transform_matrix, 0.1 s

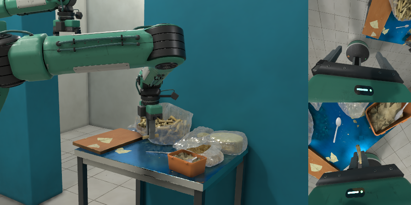R 575 -363 854, 4 0 -100, -56 -83 -2, 11. L 575 56 1147, 0 0 -100, 0 -100 0, 110. Camera -470 -1044 1237, 82 53 -20, 54 -84 2
right matrix: 0.826 -0.563 0.039 0.575 -0.563 -0.826 -0.001 -0.363 0.033 -0.021 -0.999 0.854; gripper: 0.011
left matrix: 1.000 0.000 -0.002 0.575 0.000 -1.000 0.001 0.056 -0.002 -0.001 -1.000 1.147; gripper: 0.110

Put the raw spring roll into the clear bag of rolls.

right matrix: 0.799 -0.597 0.065 0.606 -0.598 -0.801 -0.010 -0.349 0.057 -0.031 -0.998 0.896
left matrix: 1.000 0.000 -0.001 0.575 0.000 -1.000 0.000 0.056 -0.001 0.000 -1.000 1.147
